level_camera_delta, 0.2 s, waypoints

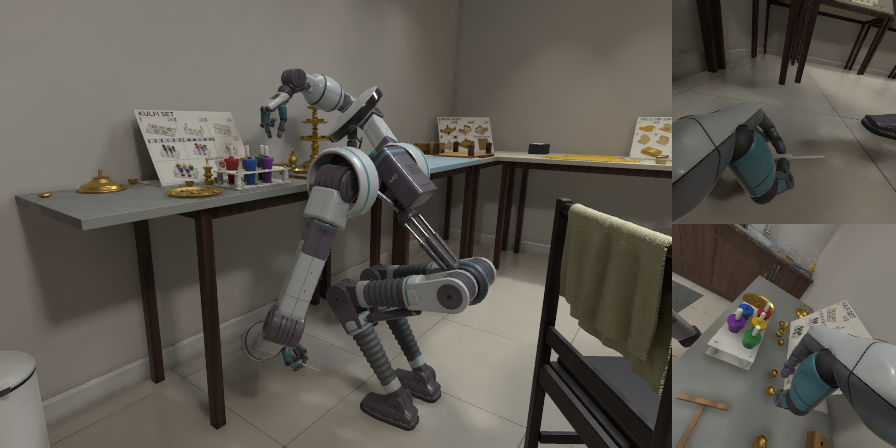R -251 48 1743, 0 100 0, -76 0 -65, 12, tips 21 35 153, 23 81 155, 9 54 92. L -132 1010 1583, 64 74 -20, -36 7 -93, 1, tips 24 -40 133, 27 -68 135, 9 -55 84. Base. Camera 1047, 0 24 97, 100 0 0

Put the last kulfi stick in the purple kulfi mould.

R500500500500500500501t500500500i500501499m500500500 L500491500500500500499t501497499i501503499m500500500 B500500500
